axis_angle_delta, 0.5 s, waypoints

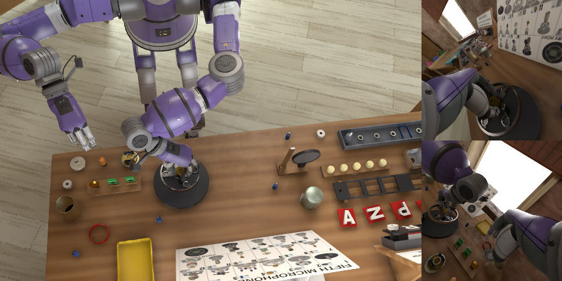R 468 -245 243, 20 7 -98, 92 33 21, 36, tips 15 21 124, 24 72 125, 6 72 125, -10 40 66. L 541 -6 103, 0 0 -100, -21 -98 0, 24, tips 15 -26 125, 24 -64 126, 6 -65 126, -10 -40 66. Base. Camera 988 -13 1147, -45 10 -89, 16 99 3

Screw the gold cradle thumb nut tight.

right position: 0.0 0.0 0.0; gripper: 3.6; thumb: 0.0 0.0 0.0; index: 0.0 0.0 0.0; middle: 0.0 0.0 0.0; ring: 0.0 0.0 -0.1
left position: 0.0 0.0 -0.1; rotation: 0.00 0.00 -1.00 42.2; gripper: 0.6; thumb: 0.1 -1.4 -0.3; index: -0.2 0.4 -0.2; middle: 0.0 0.7 -0.2; ring: 0.0 0.0 -0.5
base: 0.0 0.0 0.0
